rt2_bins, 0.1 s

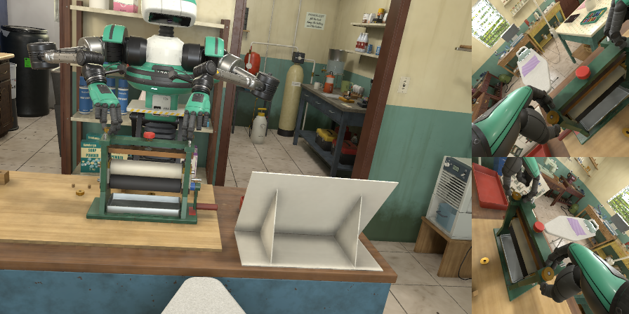R 546 -129 279, 1 -2 -100, 78 63 0, 34, tips 15 21 124, 24 71 125, 6 70 126, -10 40 65, -21 39 58. L 545 120 280, 0 -1 -100, -99 17 0, 33, tips 15 -23 125, 24 -71 125, 6 -71 125, -10 -40 65, -21 -39 58. Base. Camera 1789 88 630, -94 14 -31, 11 99 12

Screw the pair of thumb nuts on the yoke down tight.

0 128 128 128 128 128 163 187 128 128 128 128 126 128 128 127 128 128 128 128 128 128 128 128 128 128 128 129 162 190 128 126 128 128 129 128 128 129 128 128 128 128 128 128 128 128 128 128
